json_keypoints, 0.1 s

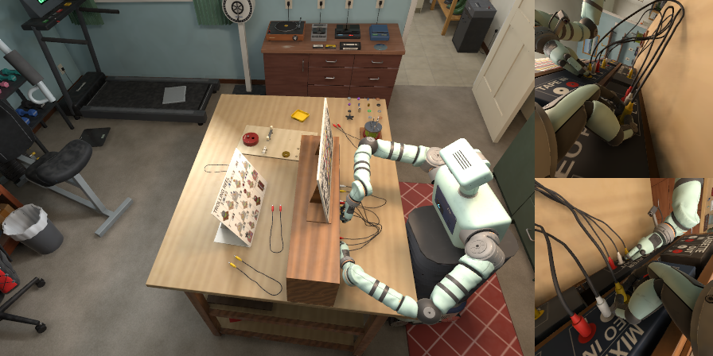R 579 -67 163, 38 -49 -78, 16 87 -47, 2, tips 17 29 90, 16 48 92, 6 38 53. L 606 50 45, 32 -51 -80, 21 86 -47, 1, tips 18 -30 89, 17 -49 92, 5 -38 53. Base. Camera 891 751 1413, 1 -65 -76, -100 6 -6
{"right": {"points": [534.2, -7.6, 257.3, 577.5, -76.4, 168.3, 581.1, -57.6, 158.2], "thumb": [17.0, 28.6, 90.4], "index": [16.5, 48.2, 92.4], "middle": [5.6, 37.5, 53.0]}, "left": {"points": [567.3, 111.8, 140.3, 607.8, 59.4, 39.7, 603.3, 41.2, 49.6], "thumb": [18.4, -29.7, 89.4], "index": [16.8, -48.9, 92.0], "middle": [5.4, -37.9, 52.5]}, "base": [0.0, 0.0, 0.000]}

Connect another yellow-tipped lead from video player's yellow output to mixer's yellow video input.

{"right": {"points": [537.9, -10.0, 256.6, 580.8, -80.2, 168.4, 584.8, -59.3, 157.1], "thumb": [17.0, 26.6, 90.4], "index": [15.5, 50.2, 92.4], "middle": [5.6, 37.5, 52.9]}, "left": {"points": [572.0, 112.2, 139.9, 612.8, 60.4, 39.0, 608.2, 41.2, 49.5], "thumb": [17.8, -29.4, 89.1], "index": [16.1, -49.7, 91.7], "middle": [5.4, -38.0, 52.4]}}
